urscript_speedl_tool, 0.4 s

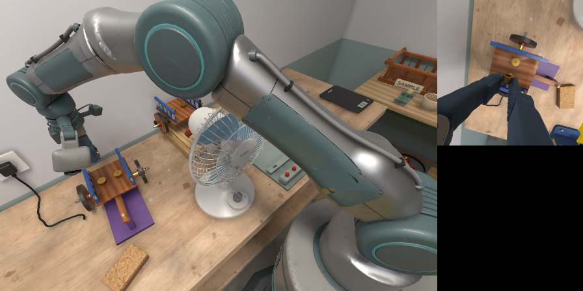R -386 450 425, -5 99 9, 58 10 -81, 17. Base. Camera 658, -3 70 71, 100 4 0

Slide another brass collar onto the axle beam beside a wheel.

speedl(in_tool([-0.257, 0.015, 0.110, 0.35, 0.01, 0.06]), a=5)
rq_move(218)
set_base([0.000, 0.000, 0.000])
